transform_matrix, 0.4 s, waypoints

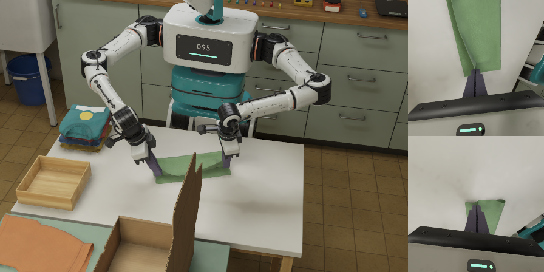R 511 -55 30, -24 30 -92, -94 -32 14, 2. L 402 154 27, -27 -4 -96, -85 -45 26, 2. Base. Camera 1808 392 1184, -79 -18 -59, -25 97 3
right matrix: 0.251 -0.938 -0.241 0.511 -0.898 -0.318 0.303 -0.055 -0.361 0.140 -0.922 0.030; gripper: 0.002
left matrix: 0.445 -0.853 -0.273 0.402 -0.891 -0.452 -0.040 0.154 -0.089 0.261 -0.961 0.027; gripper: 0.002
base: 0.000 0.000 0.000

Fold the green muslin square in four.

right matrix: 0.254 -0.945 -0.208 0.514 -0.915 -0.305 0.266 -0.053 -0.314 0.122 -0.941 0.026; gripper: 0.017
left matrix: 0.451 -0.871 -0.195 0.405 -0.891 -0.454 -0.032 0.156 -0.061 0.188 -0.980 0.025; gripper: 0.017
